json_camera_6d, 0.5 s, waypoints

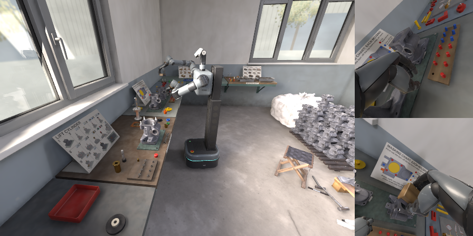R -206 -584 1983, 1 90 45, -95 -12 28, 42, tips 16 14 123, 26 73 125, 6 73 124, -15 73 120. L -106 -315 2013, -5 87 49, 64 40 -65, 19, tips 16 -29 123, 25 -65 125, 6 -64 124, -13 -40 66. Base. Camera 722, -1 -90 -44
{"right": {"position": [-0.206, -0.584, 1.983], "rotation": [-0.303, 0.428, -0.851, -0.953, -0.124, 0.276], "gripper": 0.042, "thumb": [0.016, 0.014, 0.123], "index": [0.026, 0.073, 0.125], "middle": [0.006, 0.073, 0.124], "ring": [-0.015, 0.073, 0.120]}, "left": {"position": [-0.106, -0.315, 2.013], "rotation": [0.765, -0.287, 0.577, 0.643, 0.404, -0.651], "gripper": 0.019, "thumb": [0.016, -0.029, 0.123], "index": [0.025, -0.065, 0.125], "middle": [0.006, -0.064, 0.124], "ring": [-0.013, -0.040, 0.066]}, "base": [0.000, 0.000, 0.000]}

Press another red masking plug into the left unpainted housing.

{"right": {"position": [-0.206, -0.584, 1.983], "rotation": [-0.298, 0.430, -0.852, -0.954, -0.124, 0.271], "gripper": 0.027, "thumb": [0.019, 0.050, 0.115], "index": [0.024, 0.056, 0.120], "middle": [0.006, 0.063, 0.121], "ring": [-0.014, 0.067, 0.119]}, "left": {"position": [-0.056, -0.290, 2.079], "rotation": [0.833, -0.250, 0.493, 0.552, 0.438, -0.710], "gripper": 0.019, "thumb": [0.016, -0.029, 0.123], "index": [0.026, -0.065, 0.125], "middle": [0.006, -0.064, 0.124], "ring": [-0.013, -0.040, 0.066]}, "base": [0.000, 0.000, 0.000]}
